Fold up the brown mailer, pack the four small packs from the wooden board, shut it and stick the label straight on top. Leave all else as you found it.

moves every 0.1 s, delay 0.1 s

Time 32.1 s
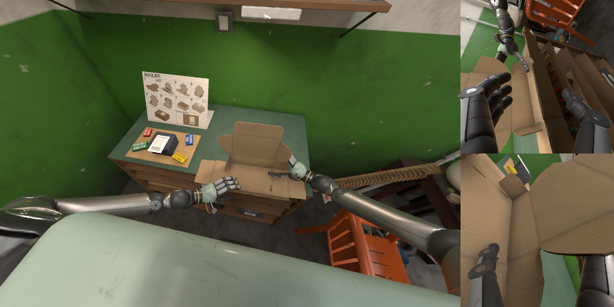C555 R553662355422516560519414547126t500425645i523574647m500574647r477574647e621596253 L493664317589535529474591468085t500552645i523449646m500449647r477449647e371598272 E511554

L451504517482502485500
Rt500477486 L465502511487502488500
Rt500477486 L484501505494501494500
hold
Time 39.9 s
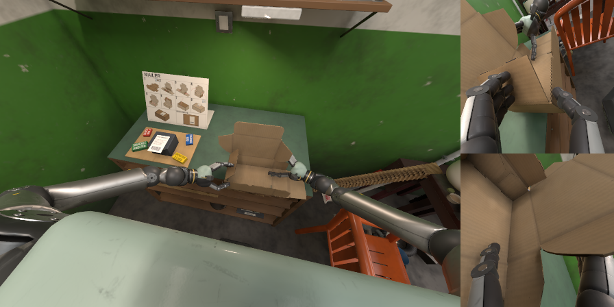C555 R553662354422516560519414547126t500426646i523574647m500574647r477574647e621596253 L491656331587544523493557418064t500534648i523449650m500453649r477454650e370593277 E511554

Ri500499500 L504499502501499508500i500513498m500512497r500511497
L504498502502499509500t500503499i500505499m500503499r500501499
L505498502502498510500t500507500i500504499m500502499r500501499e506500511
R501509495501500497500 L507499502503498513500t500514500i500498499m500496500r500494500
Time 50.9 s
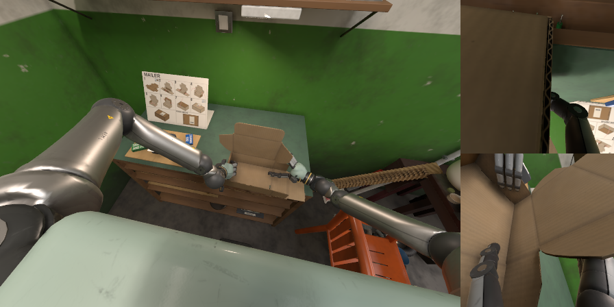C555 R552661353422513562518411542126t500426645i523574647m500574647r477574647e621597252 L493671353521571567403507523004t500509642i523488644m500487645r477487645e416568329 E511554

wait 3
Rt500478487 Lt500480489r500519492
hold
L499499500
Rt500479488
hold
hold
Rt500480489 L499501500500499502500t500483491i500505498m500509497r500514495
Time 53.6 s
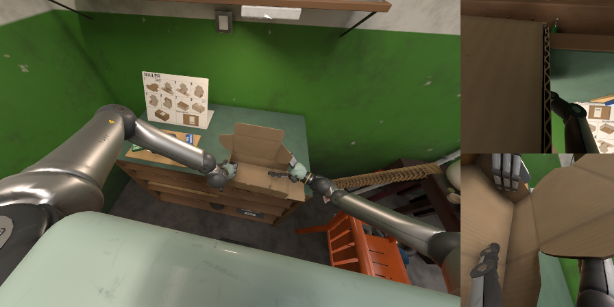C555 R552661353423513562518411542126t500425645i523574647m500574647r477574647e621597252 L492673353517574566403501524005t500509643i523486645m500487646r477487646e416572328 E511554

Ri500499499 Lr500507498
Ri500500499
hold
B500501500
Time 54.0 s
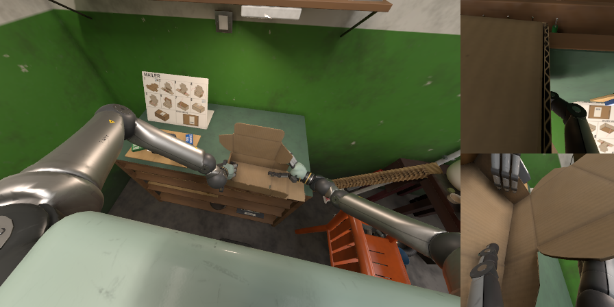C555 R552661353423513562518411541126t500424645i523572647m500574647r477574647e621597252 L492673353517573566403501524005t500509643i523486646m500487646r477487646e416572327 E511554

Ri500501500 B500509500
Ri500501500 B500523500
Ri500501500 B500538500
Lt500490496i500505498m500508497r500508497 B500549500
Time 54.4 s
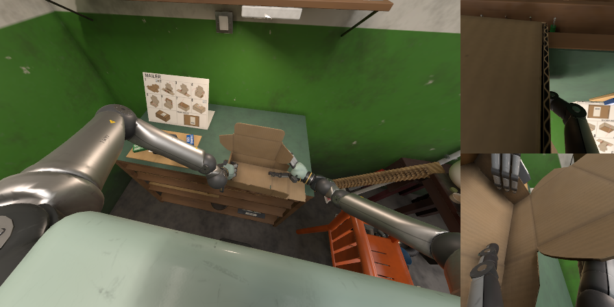C555 R551661353423513562518411541126t500424645i523574646m500574647r477574647e618596252 L491672353516573566403500524005t500509643i523485646m500486646r477486646e413572328 E511554

B500554500
Rt500480488 Lr500509497 B501554500
B501546500
B500534500
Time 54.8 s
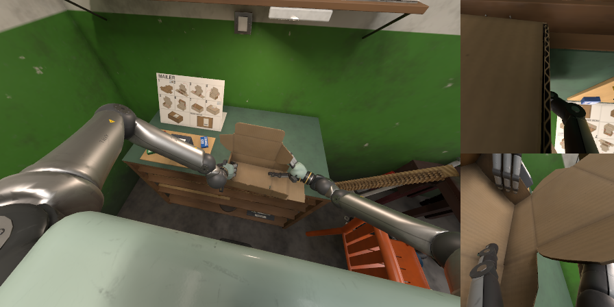C555 R553661353422514562517411542126t500423644i523575646m500574647r477574647e622596252 L493673353517573566403501524005t500508643i523485646m500486646r477486646e417572328 E511554

Rt500482489 B500518500
hold
hold
Rt500483489
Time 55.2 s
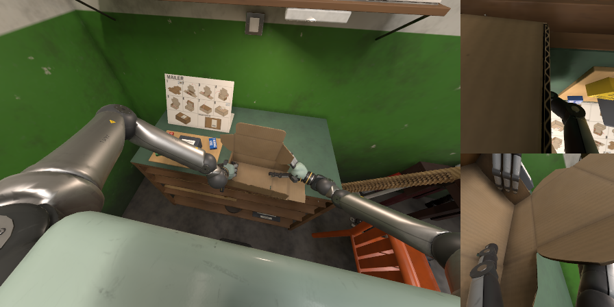C555 R553660353423514562517411542126t500423644i523574646m500574647r477574647e622596251 L494673353517573566403501524005t500508643i523486646m500486646r477486646e417573328 E511554

hold
Rt500483490 L500503500502499500500
Ri500499501
hold
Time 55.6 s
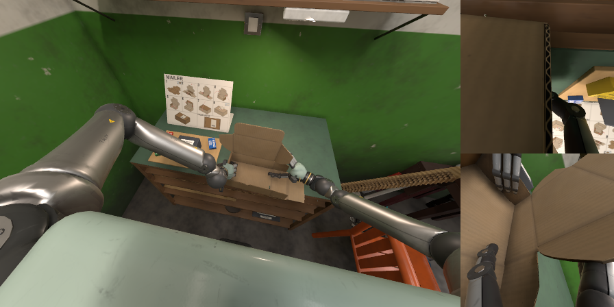C555 R552661353422513562518411542126t500423644i523574646m500574647r477574647e621597252 L492673353517573566403501524005t500509643i523486645m500486646r477486646e416572328 E511554

hold
R502492500491500501500 L500502500500500500500t500487493i500506498m500510496r500511496
R506484500482501502500t500493497i500498500m500498500r500498500 L500504500t500479488i500510496m500514494r500515494
R512477494479501504500t500509504i500498501m500498501r500498501 L500505500t500478487i500511496m500515494r500516494
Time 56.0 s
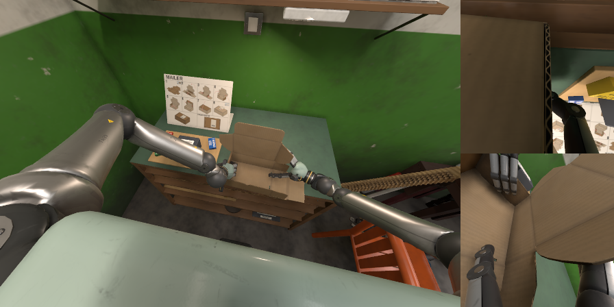C555 R553659353422518561520416550126t500414639i523574647m500574647r477574647e622595251 L492672353517574565403501524004t500508643i523486645m500487646r477487646e415572327 E511554

R518474487479502507500t500524510i500493502m500493502r500493502 L500505498t500477486i500511496m500515494r500516494
R521472488479503509500t500532511i500489504m500489504r500489504
R520472492479502511500t500530507i500488503m500488503r500488503
R515470504479503514500t500495497i500504497m500503498r500503498
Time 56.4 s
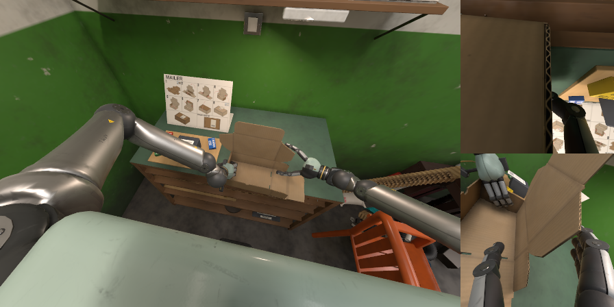C555 R561648349422528556531439573110t500437649i523565650m500565650r477565650e631583245 L492673353517574565403501524003t500508643i523487645m500487646r477487646e416572328 E511554

R512470515478504516500t500489494i500504496m500503496r500503496
R512473522481504516500t500488495m500504497r500504497 L499506498
R514480523485503513500t500498497i500498498m500499498r500499498e497496516
R518489525491502507500t500504499i500496500m500496500r500496500e495498519
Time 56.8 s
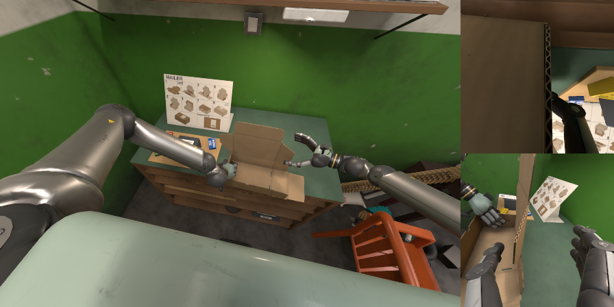C555 R567636355419526553546473584116t500433646i523567647m500566647r477566647e632579246 L492673353517574565403501524003t500508643i523487645m500487646r477487646e416572327 E511554

R518496527497502502500t500506499i500495500e492503520
R512501530499503501500t500503500i500495500m500495500r500495500e489506522
R506502531500504500500t500498500i500495500m500496500r500496500
R500501523i500495500m500496500r500496500
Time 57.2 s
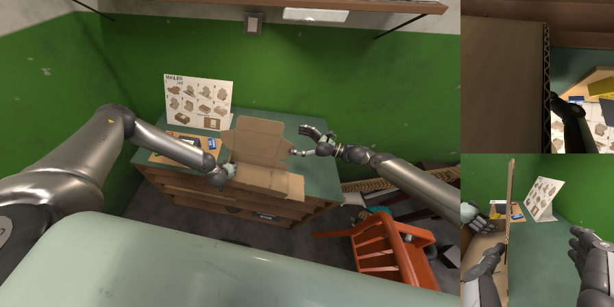C555 R573634368420525554551480584107t500436645i523560647m500560647r477561647e629580254 L492673353517574565403501524003t500508643i523487645m500487646r477487646e415572327 E511554

R496500509500499499500i500495500m500496500r500496500
R494500486500493499500i500495500m500495500r500495500
R493502467500487499500i500495500m500495500r500495500
R494513461496483494500i500495500m500495500r500495500
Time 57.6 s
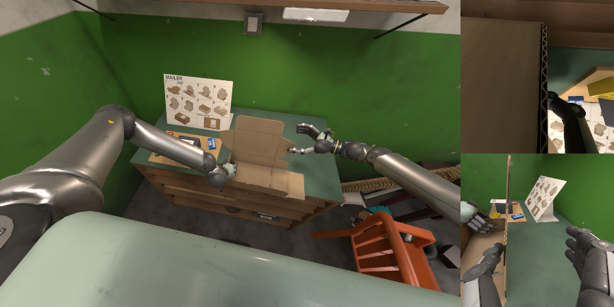C555 R572635367417526549545479587105t500433645i523555647m500555647r477555647e627580259 L492673353516574565403501523003t500508643i523487645m500487646r477488646e415573327 E511554

R496525463492481488500i500495500m500495500r500495500
R504538469489483482500i500495500m500495500r500495500
R511547473486485478500i500495500m500495500r500495500
R514545477486487479500t500503500i500499500m500499500r500499500
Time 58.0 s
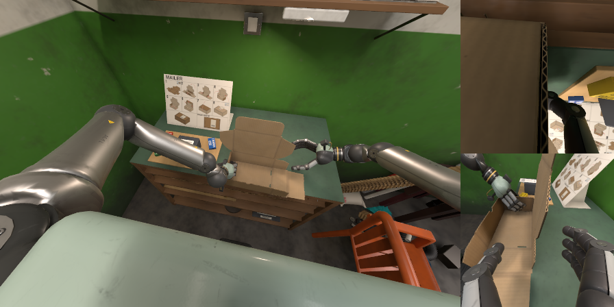C555 R573648352415547523519486597099t500433645i523549647m500550647r477550647e627573264 L492673353516574565403501523003t500508643i523487645m500487646r477488646e415573327 E511554

R513537482489490481500t500516501i500495500m500496500r500496500
R507522489494494488500t500507500i500498500m500499500r500499500e489491520
R502507496t500507500m500498500r500498500
R500500499499499499500t500506499
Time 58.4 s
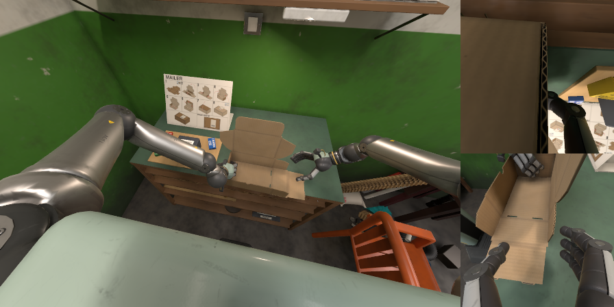C555 R578662345425566506505496600087t500443646i523545647m500547647r477547647e622568274 L492673353516574565403501523003t500508643i523487645m500487646r477488646e415573327 E511554

R499500499t500507499
Rt500507500m500499500r500499500
R499500499500500499500i500499500m500498500r500498500
Rt500515500i500493500m500492500r500492500
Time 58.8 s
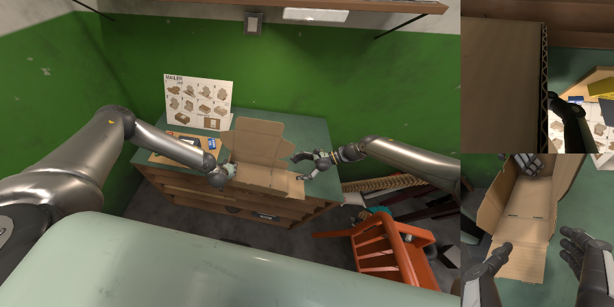C555 R578662345426567506504496600079t500449645i523545647m500546647r477546647e621567275 L492673353516574565403501523003t500508643i523487645m500487646r477488646e415573327 E511554

R494504501500499500500t500503500i500501500m500499500r500499500
R484512503500498500500i500502500m500502500r500502500
R479515497500498500500t500498500i500502500m500502500r500502500
R482509484
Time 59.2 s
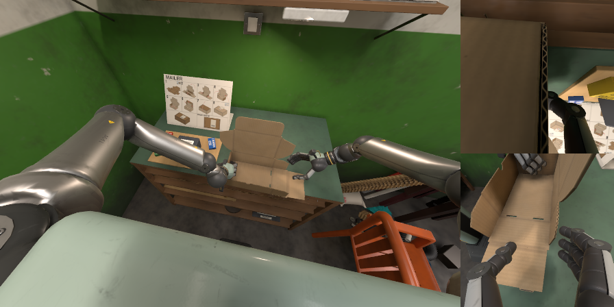C555 R574666346426567504502497600072t500455645i523545647m500544647r477544647e619569277 L492673353516574565403501523003t500508643i523487645m500487646r477488646e415573327 E511554

R482502475t500503500m500497500r500497500
R477498473t500507499i500496500m500496500r500496500
R470497479500502500500t500515499i500491500m500493500r500493500
R464498489500505500500t500512499i500492500
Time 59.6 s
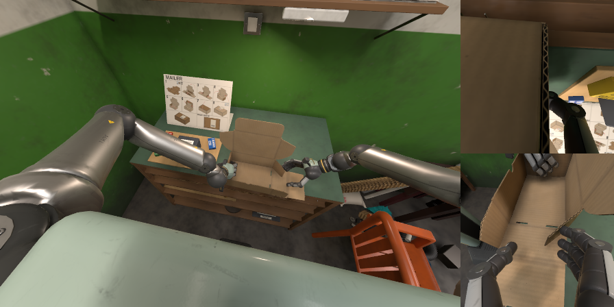C555 R565667336426567504503496600066t500458645i523545646m500542647r477542647e623571271 L492673353516574565403501523003t500508643i523487645m500487646r477488646e415573327 E511554

R461499498500510500500t500513498i500489499m500492499r500492499e503508491
R462499505500516500500t500496500i500497500m500499500r500499500e502510490
R465499512500522500500t500493501i500499500e501514489
R468499518500526500500i500502501e498517492
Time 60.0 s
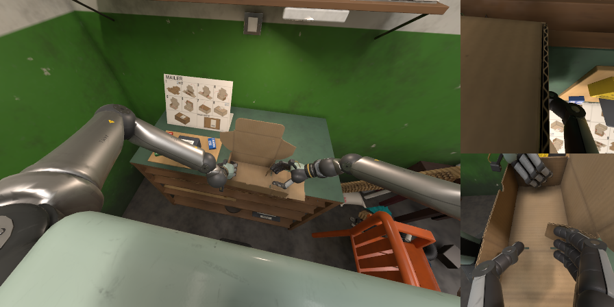C555 R549667336428567518522497598051t500467644i523535646m500536646r477536646e626574265 L492673353517574565403501524003t500508643i523487645m500487646r477488646e416572327 E511554

R475499518500522500500e496515497
R485499514500515500500e495510501
R499500503501502500500
R514500487501486500500i500502500
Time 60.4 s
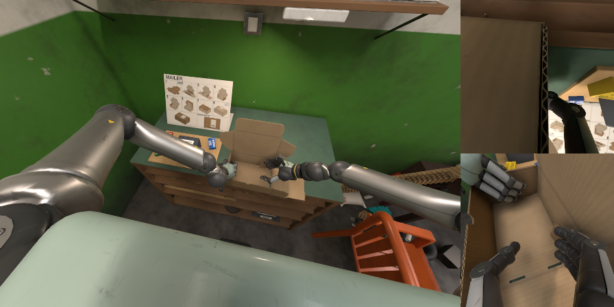C555 R540667343436567537547497588058t500461645i523536647m500537647r477537647e625580263 L492673353517574565403501524003t500508643i523487645m500487646r477488646e416573327 E511554

R529500479500475500500t500498500i500504500m500502500r500502500
R540500480500471500500i500505500
R541499486500475500500t500497500i500505500m500503500r500503500 Lm500514495r500516493
R538499493500482500500t500497500i500503500m500503500r500503500
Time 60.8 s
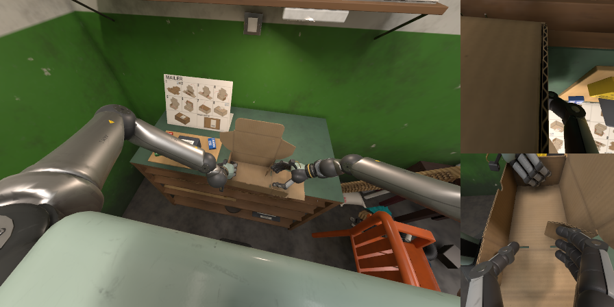C555 R554667335427567513514496599061t500460645i523540647m500538647r477538647e626575264 L492673353516574565403501524003t500508643i523487645m500487646r477488646e415573327 E511554

R526499498499490500500i500501500e495490514
R511499499e497494509
R502499500500499500500
hold
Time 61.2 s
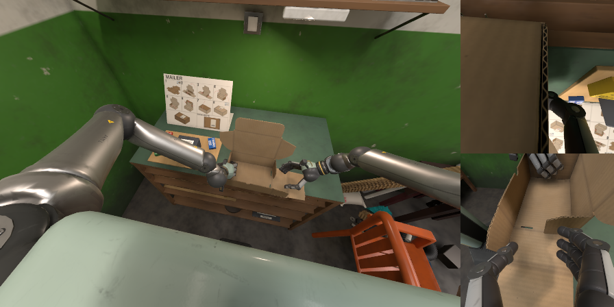C555 R563666334426567504502497600065t500458645i523541647m500541647r477541647e625570269 L492672353516574565403501524003t500508643i523487645m500487646r477488646e415572327 E511554

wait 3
R499500500
hold
R499500500
hold
hold
R503495495509501502500t500498500i500501500m500502500r500502500
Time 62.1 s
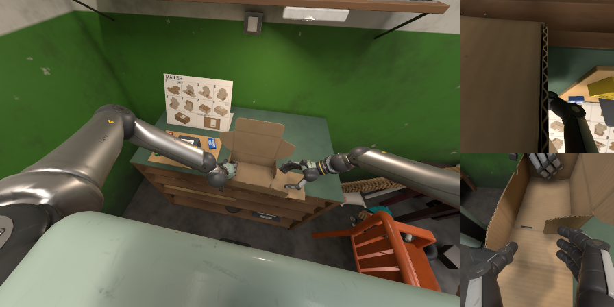C555 R563667334426567504502496600065t500458645i523541647m500541647r477541647e625570269 L492672353516574565403501524003t500508643i523487645m500487646r477488646e415572327 E511554

R508491491520503505500
R513488487527505507500t500496500i500503500m500503500r500503500 Li500512495m500515494r500515494
R514486485530505507500t500498500i500501500m500501500r500501500
R512486481532504507500t500496500i500504500m500504500r500504500
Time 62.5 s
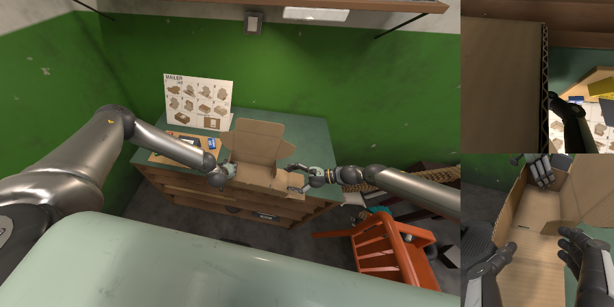C555 R567663331422556526507467594070t500456645i523543647m500543647r477543647e632571254 L492672353516574565403501524003t500508643i523487645m500487646r477488646e415572327 E511554

R506488477533502507500t500498500i500502500m500502500r500502500
R496491472532500504500t500495500i500505500m500505500r500505500e503506471
R485494470530498502500t500498500i500501500m500501500r500501500
R478496483523498500500t500495500i500504500m500504500r500504500
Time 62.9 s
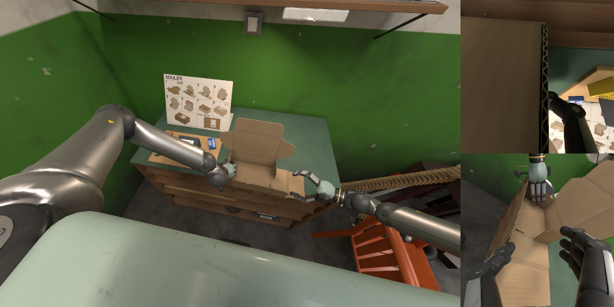C555 R568658321418533548511428568077t500452645i523546647m500547647r477547647e636573236 L492673353516574565403501524003t500508643i523487645m500487646r477488646e415573327 E511554

R476499499516499500500t500496500i500504500m500504500r500504500
R484498518509500500500t500496500
R495499530
R494498534501498500500
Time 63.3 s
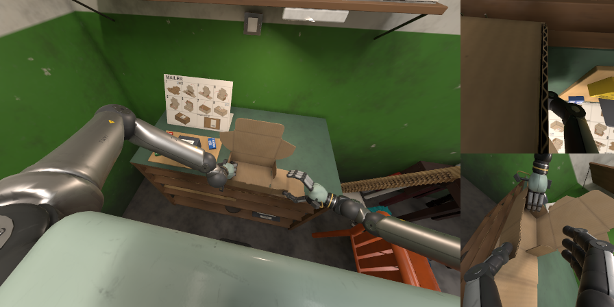C555 R561657323418522552510415552085t500448645i523550647m500550647r477550647e634578237 L492673353516574565403501524003t500508643i523487645m500487646r477488646e416572328 E511554

R487498533500495500500
R478498529500491500500
R471499523500487499500
R466499515500484499500e484503540
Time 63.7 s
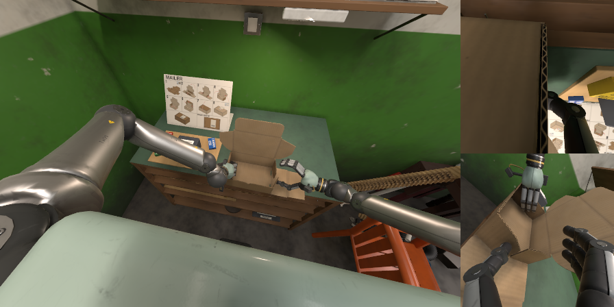C555 R554657336413522543505415553086t500447645i523550647m500550647r477550647e630583248 L492673353516574565403501523003t500508643i523487645m500487646r477488646e415573327 E511554

R464499507500483500500e482501540
R464500498500483500500
R466500490500484500500
R473500487500487500500
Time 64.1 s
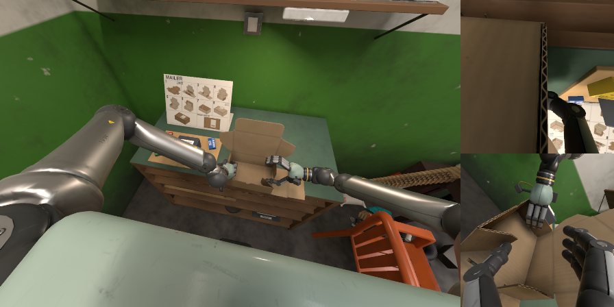C555 R539657338405522520491415552086t500447645i523550647m500550647r477550647e623584263 L492673353516574565403501523003t500508643i523487645m500487646r477488646e415573327 E511554

R484500489500492500500
R504500499500502500500t500501499
R524499510500512500500
R541499508500521500500
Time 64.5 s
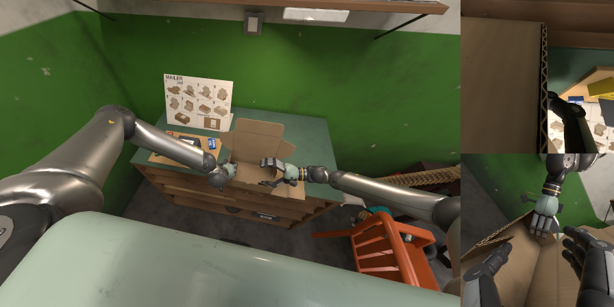C555 R536657336404522516489415552085t500448645i523550647m500550647r477550647e621583267 L493673353516574565403501523003t500508643i523487645m500487646r477488646e416573327 E511554

R549500498498525500500
R547505481492524502500t500499501
R536511467486519506500i500501500m500501500r500501500e516496457
R524518457479513510500
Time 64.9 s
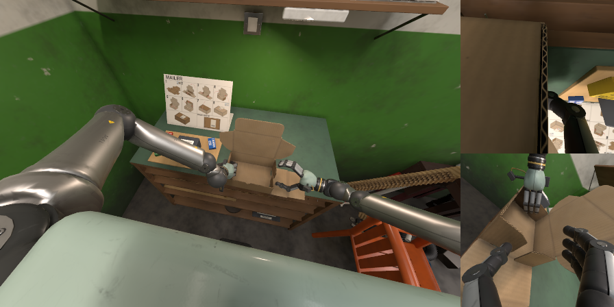C555 R556659332414523545509420559085t500447645i523550647m500551647r477551647e630583249 L492673353516574565403501523003t500508643i523487645m500487646r477488646e415573327 E511554

R517524452474508513500t500499500i500501500m500501500r500501500
R514526451472506515500i500501500m500501500r500501500
R514526450471506515500
R513526450471506515500i500501500m500501500r500501500
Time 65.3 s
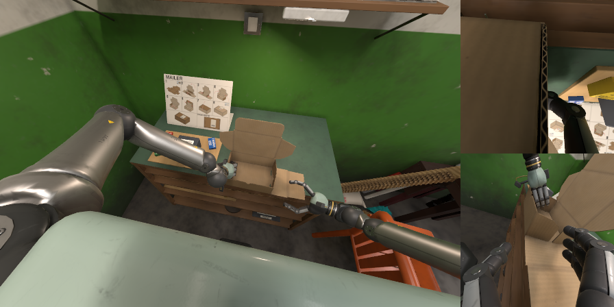C555 R564669312415525547532453582087t500447645i523551647m500551647r477551647e633583235 L492672353516574565403501523003t500508643i523487645m500487646r477488646e415573327 E511554

R514526452472506514500
R515529463477505512500
R517531475483503509500
R516528493491501505500
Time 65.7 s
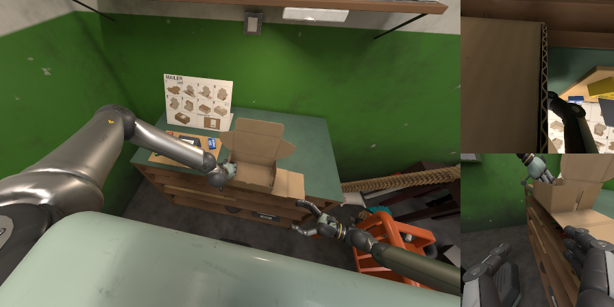C555 R571682293414526544544494589088t500447645i523552647m500552647r477552647e632586227 L492672354516574565403501523003t500508643i523487645m500487646r477488646e415573328 E511554

R515522510
R510512520
R506502522
R503499514
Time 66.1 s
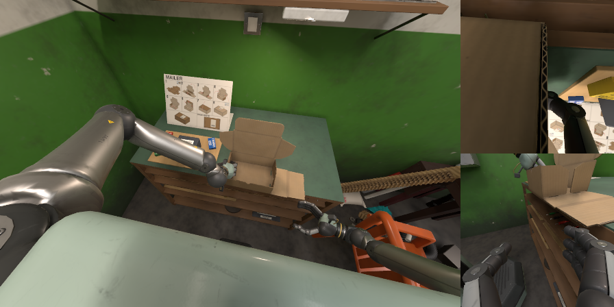C555 R577689298413525543545500589088t500447645i523552647m500552647r477552647e627595230 L492672353516574565403501523003t500508643i523487645m500487646r477488646e415573327 E511554

hold
hold
hold
R499489501502500499500t500499500i500501500m500501500r500501500
R498479503504500497500t500498500e511482499
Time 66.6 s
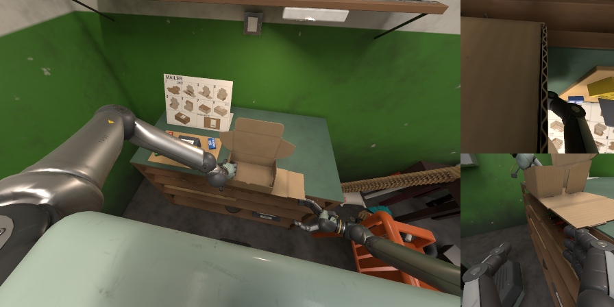C555 R578689300414526543545500589088t500447645i523552647m500552647r477552647e626596232 L492672353516574565403501523003t500508643i523487645m500487646r477488646e415573327 E511554

R497469505508500495500e514474498
R495462508512499494500i500502500m500501500r500501500
R490461513514500492500
R485464518514502491500t500499500i500503500m500502500r500502500
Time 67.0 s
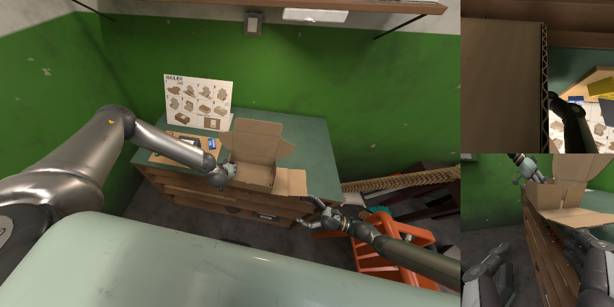C555 R577678302415526546544487589090t500445645i523552647m500553647r477553647e632585230 L492673353516574565403501523003t500508643i523487645m500487646r477488646e415573328 E511554

R481467522513502491500
R479470525512502491500i500503499r500501500
R480477523509502492500
R482484519507501494500
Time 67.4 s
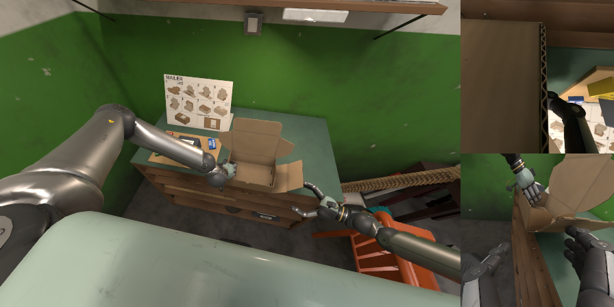C555 R570663312420528554543464583092t500445645i523554647m500554647r477554647e636577228 L492673353517574565403501524003t500508643i523486645m500487646r477488646e415572328 E511554

R489492510
R495497503
hold
R499499500
Ri500500501
